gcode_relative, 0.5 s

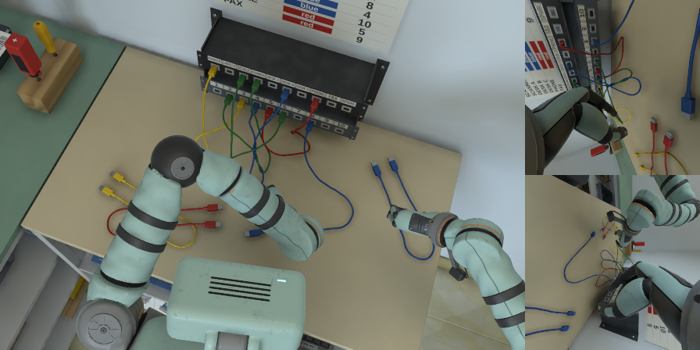R 492 -229 215, 60 8 -80, -13 99 0, 14, tips 13 21 104, 13 58 105, 5 36 62. L 437 86 123, -9 73 -68, -99 -13 -1, 14, tips 13 -21 104, 13 -58 105, 6 -37 62. Base. Camera 20 -52 1219, 41 11 -91, 33 -94 3

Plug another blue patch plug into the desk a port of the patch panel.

T1 G91 G1 X33.2 Y-34.4 Z26.7 A0.8 B-4.2 C-25.0 S13.6
T2 G91 G1 X-12.7 Y-35.7 Z-69.1 A1.3 B0.5 C19.8 S13.8
